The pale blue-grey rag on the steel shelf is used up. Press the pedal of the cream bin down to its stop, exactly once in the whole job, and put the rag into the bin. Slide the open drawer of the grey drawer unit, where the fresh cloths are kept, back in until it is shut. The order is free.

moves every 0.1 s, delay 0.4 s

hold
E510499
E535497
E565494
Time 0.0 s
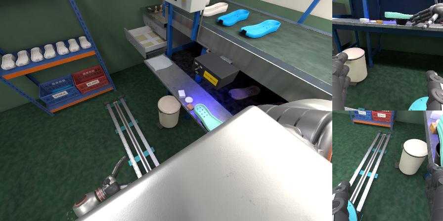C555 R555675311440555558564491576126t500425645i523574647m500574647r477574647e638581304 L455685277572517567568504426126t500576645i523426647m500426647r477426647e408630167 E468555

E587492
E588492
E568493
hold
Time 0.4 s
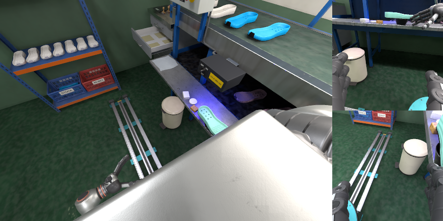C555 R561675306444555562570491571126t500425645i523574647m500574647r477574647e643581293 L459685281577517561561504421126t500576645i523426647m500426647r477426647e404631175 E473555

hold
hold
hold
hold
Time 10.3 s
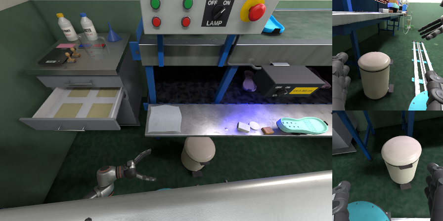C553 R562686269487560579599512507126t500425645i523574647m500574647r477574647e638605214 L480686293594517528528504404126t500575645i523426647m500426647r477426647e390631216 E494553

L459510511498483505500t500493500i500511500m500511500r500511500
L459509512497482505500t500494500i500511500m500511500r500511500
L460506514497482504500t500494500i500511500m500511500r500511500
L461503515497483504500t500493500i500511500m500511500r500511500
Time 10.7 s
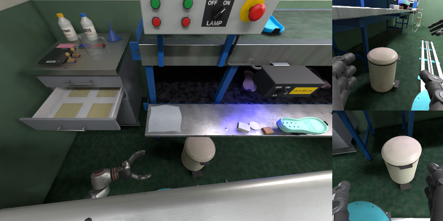C553 R562686269487560579599512507126t500425645i523574647m500574647r477574647e638605214 L467690296588522543543503410106t500563645i523440647m500440647r477440647e388629209 E494553

L462501516496483504500t500492499i500511500m500511500r500511500e506498483
L463499518496482504500t500491499i500511500m500511500r500511500e507499485
L464497519496482504500t500490500i500510500m500510500r500510500e505498489
L465494521495483503500t500490500i500505500m500505500r500505500e503499493
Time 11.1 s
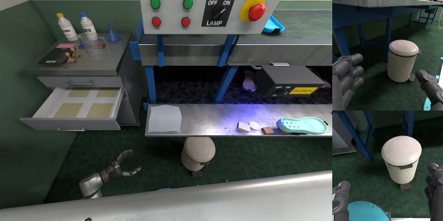C553 R562686269487560579599512507126t500425645i523574647m500574647r477574647e638605214 L451692301574528560562503422088t500557646i523452647m500452647r477452647e389627202 E494553

L466492522495483503500t500490500i500504500m500504500r500504500e501499496
L468490523495483503500t500490500
L469487524495483502500t500500499i500501500m500501500r500501500
L469485526495483502500t500494499i500505499m500505499r500505499
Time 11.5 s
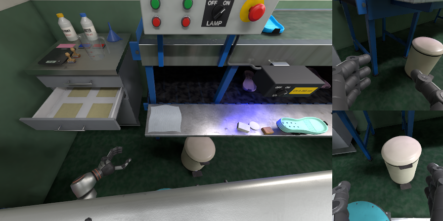C553 R562686269487560579599512507126t500425645i523574647m500574647r477574647e638605214 L434692309555537575580502440066t500548645i523464647m500464647r477464647e390626196 E494553

L470483527495483502500t500497500i500501500m500501500r500501500
L471481527494483501500t500495500
L475482525495485501500t500496500i500501500m500501500r500501500
L481485520496488501500i500499500m500499500r500499500
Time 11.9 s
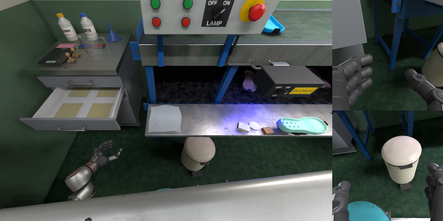C553 R562686269487560579599512507126t500425645i523574647m500574647r477574647e638605214 L417686321531546583594501465056t500540645i523467647m500467647r477467647e388625197 E494553

L488490513497492500500
hold
hold
L500500500
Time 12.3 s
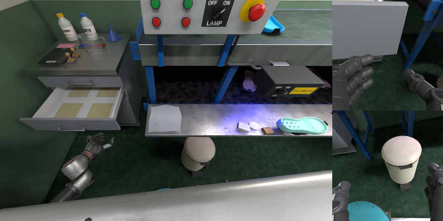C553 R562686269487560579599512507126t500425645i523574647m500574647r477574647e638605214 L406680330513552584599500484050t500536645i523468647m500468647r477468647e384624202 E494553

hold
L500500506
L500500515e498503515
L500500521e497504520
L500500522501500501500e498503521
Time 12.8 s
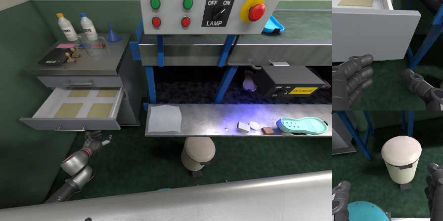C553 R562686269487560579599512507126t500425645i523574647m500574647r477574647e638605214 L404678333509553584599500489050t500535645i523467647m500467647r477467647e382623205 E494553

L500499523e499503522
L500499524500499500500e499503524
L500499531499498500500e500504530
L500499542498497500500
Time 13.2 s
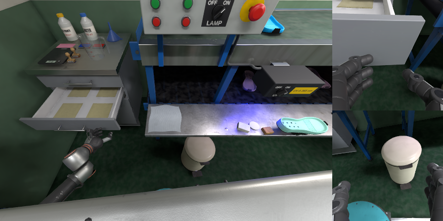C553 R562686269487560579599512507126t500425645i523574647m500574647r477574647e638605214 L404678339509553584599500489050t500535645i523467647m500467647r477467647e381624212 E494553

L501499549497497500500
L501499550497497500500i500497501
L500500550498497501500e509500550
L500500550498497501500i500496501
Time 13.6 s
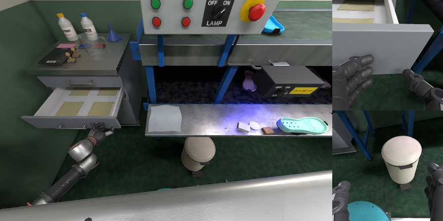C552 R562686269487560579599512507126t500425645i523574647m500574647r477574647e638605214 L403678350507553584600500491050t500535645i523469646m500467647r477467647e381626221 E494553

L500499550497497500500
L500499550497497500500i500495502
L499500550497497500500i500494502
L500500550497497500500e523489551
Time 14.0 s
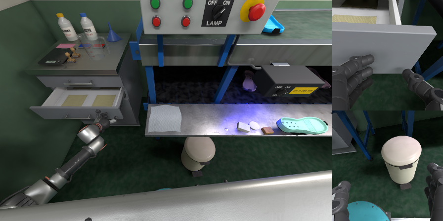C553 R562686269487560579599512507126t500425645i523574647m500574647r477574647e638605214 L403677373502556583600501497050t500535645i523469646m500467647r477467647e385628247 E494553

L500499547498496500500i500494501e524486549
L500500543498497500500i500494501
L500500534498498500500
L500499523
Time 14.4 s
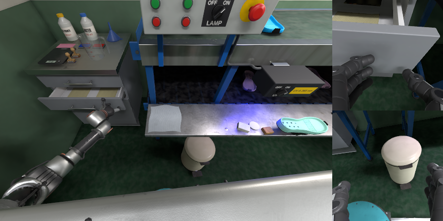C553 R562686269487560579599512507126t500425645i523574647m500574647r477574647e638605214 L402677392499559581600500501050t500535645i523469646m500467647r477467647e392626263 E494553

L500500517i500499500
L499500515
L500500516i500499500
L500500516i500500501
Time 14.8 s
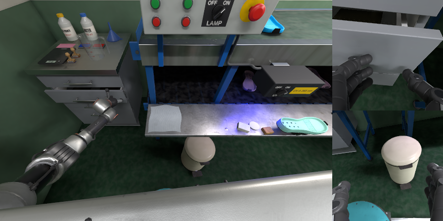C553 R562686269487560579599512507126t500425645i523574647m500574647r477574647e638605214 L402677410496561579600500505050t500535645i523465647m500467647r477467647e402620282 E494553

L501500511i500501500
L501500504i500502500
Li500502500
hold
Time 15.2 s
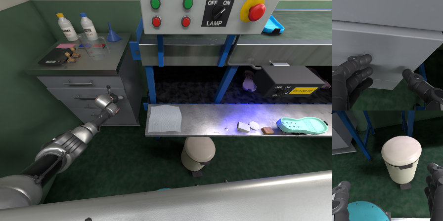C553 R562686269487560579599512507126t500425645i523574647m500574647r477574647e638605214 L401677417496561579600500506050t500535645i523465647m500467647r477467647e408615291 E494553

Lt500501500m500499500r500499500
L503500494t500506500i500494501m500494500r500494500
L504499479t500512500i500487501m500488500r500488500
L507498464499502500500t500517500i500482500m500484500r500484500e464521459
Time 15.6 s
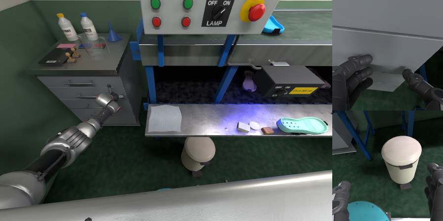C553 R562686269487560579599512507126t500425645i523574647m500574647r477574647e638605214 L401677420495561579600500507050t500535645i523467646m500467647r477467647e412613294 E494553

L514493456498502500500t500516500i500485500m500485500r500485500e463518456
L523489458496503500500e470512463
L531485464495504500500t500506500e478506474
L537483470494505500500e486501484
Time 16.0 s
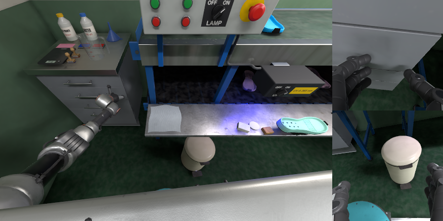C553 R562686269487560579599512507126t500425645i523574647m500574647r477574647e638605214 L402677413495562579600500506064t500541645i523458647m500459647r477459647e403619283 E494553

L540482474494505500500e492499493
L542482476494505500500e496499498
L542481477493505501500e500499502
L543481477493505501500e503499504
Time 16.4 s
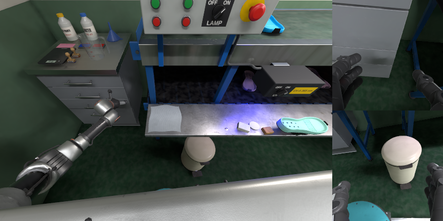C553 R562686269487560579599512507126t500425645i523574647m500574647r477574647e638605214 L414672397498566575600501502089t500554645i523447647m500448647r477448647e394623271 E494553

L543481477493505500500e505500506
L542482477493506500500e507500508
L542482477493506501500e510500509
L543482477493506501500e512500511
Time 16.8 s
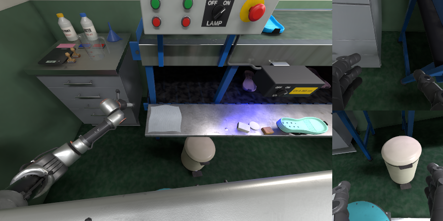C553 R562686269487560579599512507126t500425645i523574647m500574647r477574647e638605214 L430665388502572569600501495089t500554645i523447647m500447647r477447647e393623271 E494553

L543483476493507501500e514500512
L543485476493507501500e516500512
L543485476493508501500e519499513
L543485475493508502500e521499514
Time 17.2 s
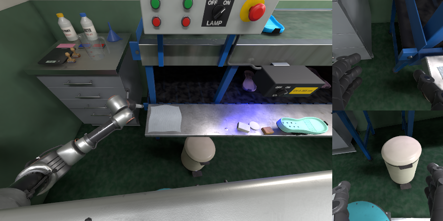C553 R562686269487560579599512507126t500425645i523574647m500574647r477574647e638605214 L449657378507578562599501487090t500554645i523447647m500447647r477447647e396623273 E494553

L543486475494508502500e522499515
L542487476494509502500
L542488476493509502500
L537490478494508502500
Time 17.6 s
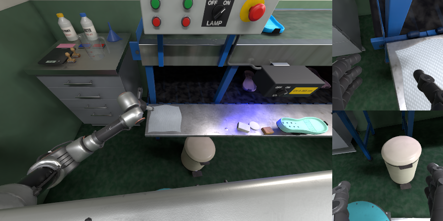C553 R562686269487560579599512507126t500425645i523574647m500574647r477574647e638605214 L468650368512584552597501476090t500554645i523447647m500447647r477447647e403623279 E494553

L530492483495507501500
L518495489497504501500
L507498496
hold
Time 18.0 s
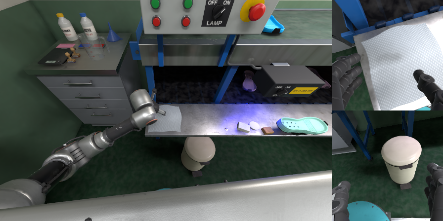C553 R562686269487560579599512507126t500425645i523574647m500574647r477574647e638605214 L487644357515589543593501464090t500555645i523447647m500447647r477447647e414622285 E494553

hold
L500501500499500500500
L501507502495500502500
L502514505491500503500e508493509
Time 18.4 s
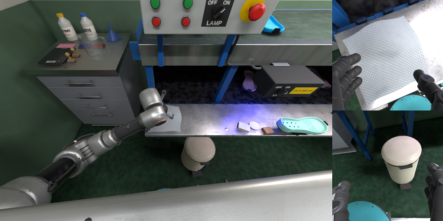C553 R562686269487560579599512507126t500425645i523574647m500574647r477574647e638605214 L496642352516591538591501458090t500555645i523447647m500447647r477447647e420622288 E494553

L502519506489501505500
L503520506488501506500
L503520507487500506500
L503520506487500506500
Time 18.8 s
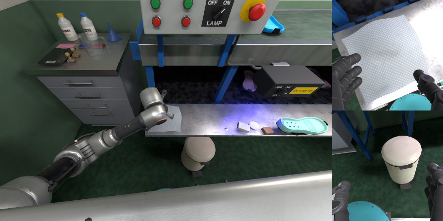C553 R562686269487560579599512507126t500425645i523574647m500574647r477574647e638605214 L496643352516593535591501458090t500555645i523447647m500447647r477447647e422622289 E494553

L503519505489500505500
L502519504492500504500
L501516503495500503500
L501512501
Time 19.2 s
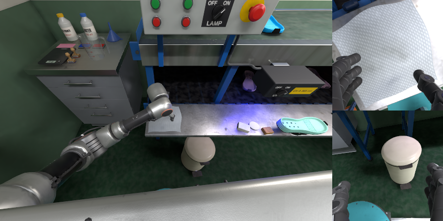C553 R562686269487560579599512507126t500425645i523574647m500574647r477574647e638605214 L497654355507599514590499457090t500555645i523447647m500447647r477447647e430617295 E494553

L500507500
hold
L499506500
hold
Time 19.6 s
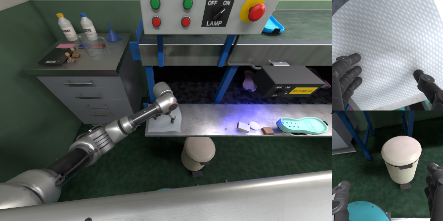C553 R562686269487560579599512507126t500425645i523574647m500574647r477574647e638605214 L498661356502600503590499457090t500555645i523447647m500447647r477447647e435616297 E494553

Lt500496500i500501500m500503500r500504501
L499504500t500493500i500504500m500505500r500506501
L499502500t500494500
Lt500496500i500504499m500505500
Li500504499m500505500r500506500
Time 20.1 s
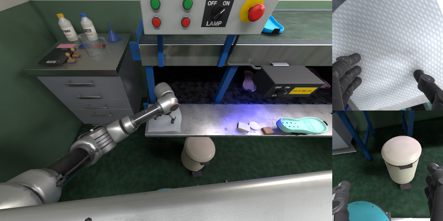C552 R562686269487560579599512507126t500425645i523574647m500574647r477574647e638605214 L498661357501600503590501457090t500554645i523447647m500447647r477447646e436616297 E494553

Li500504500m500505500
L500502500500499499500t500498500i500505500m500505500r500506500
Li500506500m500505500r500506501
Lt500497500i500505500m500505500r500506501
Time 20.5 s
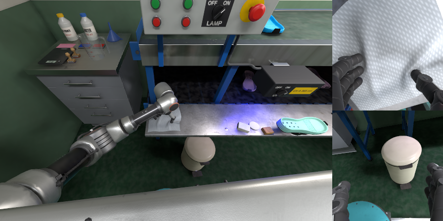C553 R562686269487560579599512507126t500425645i523574647m500574647r477574647e638605214 L498661357501600503590501457079t500549645i523452646m500453646r477449646e436616297 E494553

Lt500497500i500505500m500505500r500506501
Lt500496500i500505500m500505500
Li500505500m500505500r500505500
Lt500496500i500505500m500505500r500505500
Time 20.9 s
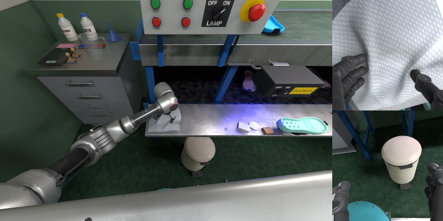C553 R562686269487560579599512507126t500425645i523574647m500574647r477574647e638605214 L498661357501600503591501458074t500548645i523457646m500457646r477453646e436616297 E494553

L500502499500499498500t500495500i500505500m500505500r500505500
Lt500495500i500505500m500505500r500505500
Lt500495500i500505500m500505500r500506501
Lt500495500i500505500m500505500
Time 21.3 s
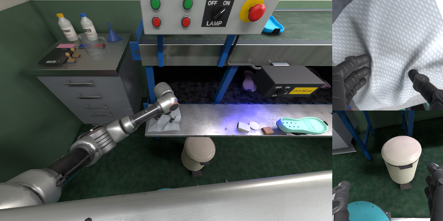C553 R562686269487560579599512507126t500425645i523574647m500574647r477574647e638605214 L498661357501600503591501458064t500545645i523463646m500463646r477456646e436616297 E494553

Lt500495500i500505500m500505500r500505501
Lt500495500i500505500m500505500r500505500
L500503500499499499500t500495500i500505500m500505500r500505500
Lt500495500i500505500m500505500r500505500
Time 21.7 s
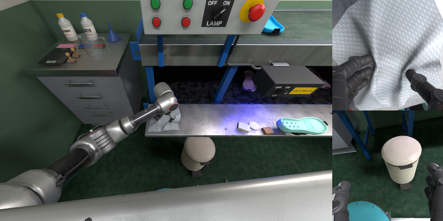C553 R562686269487560579599512507126t500425645i523574647m500574647r477574647e638605214 L498661357501600503591500458054t500539645i523468647m500468646r477460646e436616297 E494553

Lt500495500i500505500m500505500r500505501
Lt500495500i500505500m500505500r500505501
Lt500495500i500505500m500504500
Lt500495500i500505500m500505500r500505500
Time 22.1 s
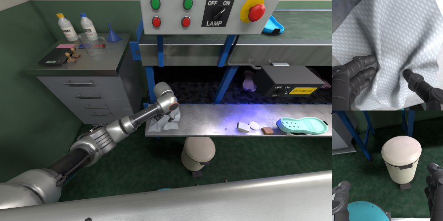C553 R562686269487560579599512507126t500425645i523574647m500574647r477574647e638605214 L498661357501600502591500459043t500534645i523474647m500473646r477464646e436616297 E494553

Lt500495500i500505500
Lt500495500i500505500m500505500r500504500
Lt500495500i500505500m500504500r500504501
L500502500501499500500t500495500i500505500m500504500r500504501
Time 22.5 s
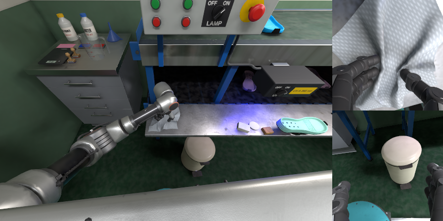C553 R562686269487560579599512507126t500425645i523574647m500574647r477574647e638605214 L498661357501600502591500459035t500530645i523479647m500478646r477468646e436616297 E494553

Lt500495500i500505500m500504500r500504501
Lt500495500i500505500m500504500r500504500
Lt500495500i500505500m500505500r500504500
Lt500495500i500505500m500505500r500504500
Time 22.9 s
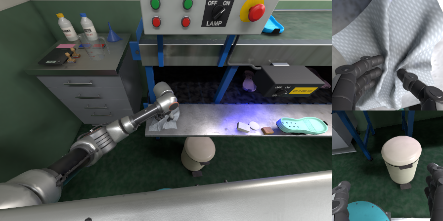C553 R562686269487560579599512507126t500425645i523574647m500574647r477574647e638605214 L498661357502600502591500459025t500525645i523485647m500482646r477472646e436616297 E494553

Lt500495500i500505500m500505500r500504501
Lt500495500i500505500m500505500r500503501
Lt500495500i500505500m500505500r500504501
Lt500495500i500506500m500505500r500504500
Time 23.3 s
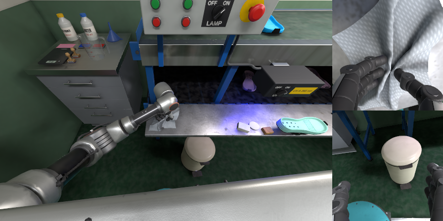C553 R562686269487560579599512507126t500425645i523574647m500574647r477574647e638605214 L498661357501600503592500460013t500519645i523491647m500488646r477478646e436616297 E494553

Lt500495500m500505500r500504500
Lt500495500m500505500r500504501
Lt500495500m500506500r500504501
Lt500499499m500501499r500505500
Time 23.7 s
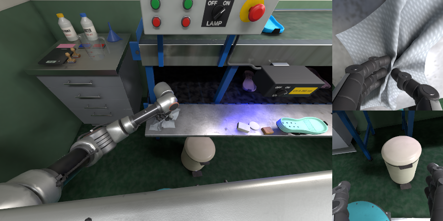C553 R562686269487560579599512507126t500425645i523574647m500574647r477574647e638605214 L498661357501600503592500460004t500514645i523496647m500492647r477482646e436616297 E494553

Lr500506500
Lt500499499r500506500
Lr500505500
Lr500505500
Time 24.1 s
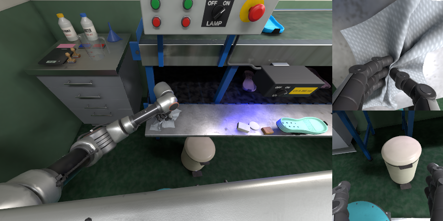C553 R562686269487560579599512507126t500425645i523574647m500574647r477574647e638605214 L498660357502600503592500460000t500512646i523499647m500494648r477487647e436616297 E494553

Lr500505500
hold
R501504502 L500499499502499498500m500501500r500504501
R502508505500501500500 L500495499505499497500t500492497i500505498m500505498r500502499
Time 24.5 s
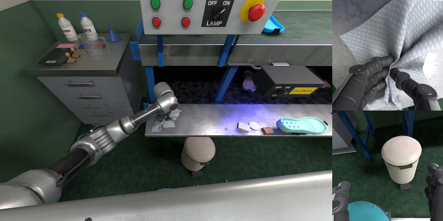C553 R562686269487560579599512507126t500425645i523574647m500574647r477574647e638605214 L498661357502600503592500460001t500512645i523499647m500494647r477494646e436616297 E494553

R502511507 L499491499507500497500t500483492i500509495m500510496r500507496
R502514508499501500500 L499490499508500497500t500476486i500513493m500514493r500511493e486503496
R504516509499502500500 L499489498508500496500t500477487r500509495
R505517510499502500500 L499486498508500496500i500506497m500516493
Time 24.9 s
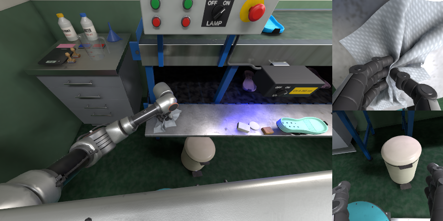C553 R562688270488560579599512506126t500425645i523574647m500574647r477574647e638606214 L498660356504600506592499461001t500512645i523500647m500494647r477498647e434617295 E494553

R505519510499501499500 L498480497510500495500t500481489r500502499
R504519511499501499500 L497474495512501494500t500483490
R505518511499502499500 L496469492513501494500
R505518511499502499500 L495465491514501493500e480504492
